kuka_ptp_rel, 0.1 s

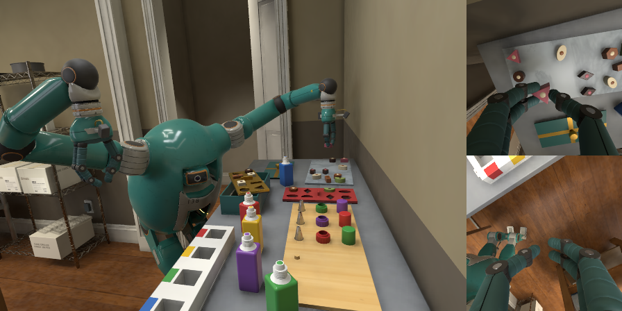R joints 105 117 -41 113 -56 115 -61, 332 -410 196, 0 0 -100, 11 -99 0, 12, tips 0 -15 145, 12 14 146, -12 14 147. L joints 104 113 -62 98 -71 101 -60, 416 496 113, 2 -1 -100, 27 -96 1, 12, tips 0 15 145, 12 -15 146, -12 -14 146. Torso joints 376. Base. Camera 1017 -602 378, -72 65 -23, 68 73 -9

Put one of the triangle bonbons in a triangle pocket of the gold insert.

R: PTP_REL {A1 0.01, A2 -0.04, A3 0.02, A4 0.00, A5 0.00, A6 0.03, A7 0.05}
R: GRIP(11.6)
L: PTP_REL {A1 0.94, A2 -1.53, A3 2.08, A4 2.75, A5 1.24, A6 1.58, A7 8.99}
L: GRIP(0.0)
